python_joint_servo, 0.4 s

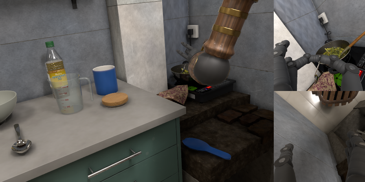R joints -11 -9 78 -9 -68 -88, 339 -168 27, 0 0 -100, 0 100 0, 126, tips 0 -75 145, 23 74 147, 0 74 147, -23 74 147. L joints -9 21 92 78 12 1, 613 407 362, 99 16 -1, 13 -84 -53, 0, tips 0 9 128, 23 -77 145, 0 -4 129, -23 -78 145. Torso joints 930. Camera -601 413 613, 91 24 -34, 22 -97 -11
right.servo_j([-0.187, -0.151, 1.369, -0.160, -1.183, -1.538])
right.gripper.move(0.126)
right.move_thumb(0.000, -0.075, 0.145)
right.move_index(0.023, 0.074, 0.147)
right.move_middle(0.000, 0.074, 0.147)
right.move_ring(-0.023, 0.074, 0.147)
left.servo_j([-0.162, 0.360, 1.612, 1.366, 0.210, 0.015])
left.gripper.move(0.000)
left.move_thumb(0.000, 0.009, 0.128)
left.move_index(0.023, -0.077, 0.145)
left.move_middle(0.000, -0.004, 0.129)
left.move_ring(-0.023, -0.078, 0.145)
torso.move(0.930)

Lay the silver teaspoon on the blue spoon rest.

left.servo_j([-0.331, 0.430, 1.705, 1.304, 0.096, -0.089])
left.move_thumb(0.000, -0.005, 0.119)
left.move_middle(0.000, 0.021, 0.108)
